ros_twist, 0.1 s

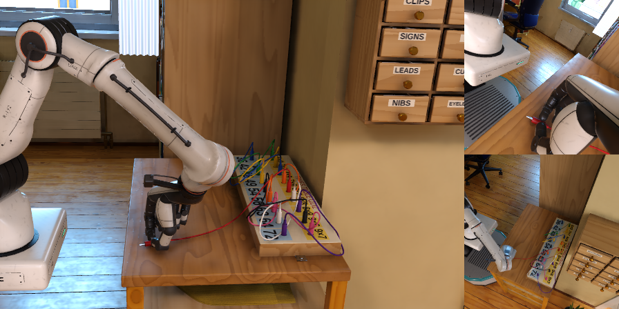R 429 -100 778, -20 -7 -98, -30 95 0, 0, tips 25 53 154, 26 79 156, 9 62 97, -14 57 86, -30 57 78. Base. Camera 454 -1249 1438, 12 93 -35, 99 -11 5

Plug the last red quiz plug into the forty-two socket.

twist: {linear: {x: 0.000, y: 0.000, z: 0.000}, angular: {x: 0.00, y: 0.00, z: 0.00}}
gripper: {position: 0.000}
thumb: {thumb_x: 0.000, thumb_y: 0.000, thumb_z: 0.000}
index: {index_x: 0.000, index_y: 0.000, index_z: 0.000}
middle: {middle_x: 0.000, middle_y: 0.000, middle_z: 0.000}
ring: {ring_x: 0.000, ring_y: 0.000, ring_z: 0.000}
little: {little_x: 0.000, little_y: 0.000, little_z: 0.000}
cmd_vel: {linear: {x: 0.000, y: 0.000}, angular: {z: 0.00}}
